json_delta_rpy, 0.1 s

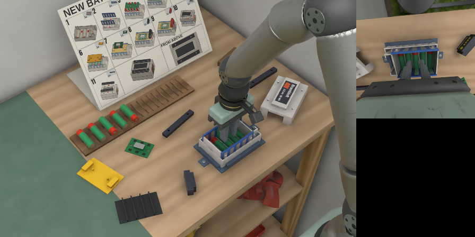R 461 -41 56, 0 0 -100, -1 100 0, 21. Base. Camera -104 582 1065, 51 -41 -75, -63 -78 0

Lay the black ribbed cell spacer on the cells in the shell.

{"arm": {"position": {"x": 0.2, "y": 4.5, "z": 16.1}, "rotation": {"roll": 0.0, "pitch": 0.0, "yaw": -0.5}}}
